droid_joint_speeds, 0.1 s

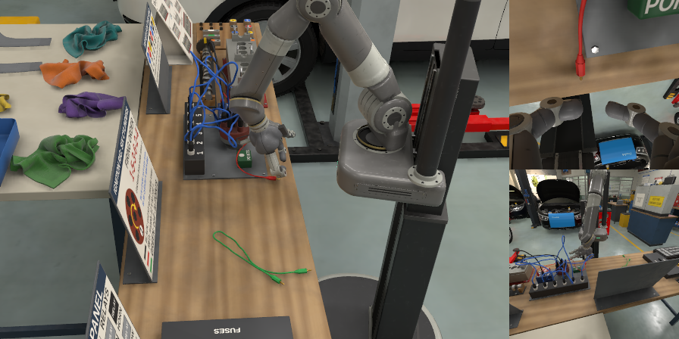R joints -24 28 -24 133 -14 54 71, 328 -40 45, -42 -19 -89, 11 -98 16, 28, tips 0 -26 158, 30 125 156, 0 25 160, -30 122 159. Torso joints 812. Base. Camera 198 1501 1171, 11 -79 -60, -99 -17 3

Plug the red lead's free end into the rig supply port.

[-0.06, 0.07, 0.04, -0.04, 0.01, 0.05, 0.05, 0.82, 0.000, 0.000, 0.000, 0.000, 0.000, 0.000, 0.000, 0.000, 0.000, 0.000, 0.000, 0.000, 0.000, 0.000, 0.000, 0.00]
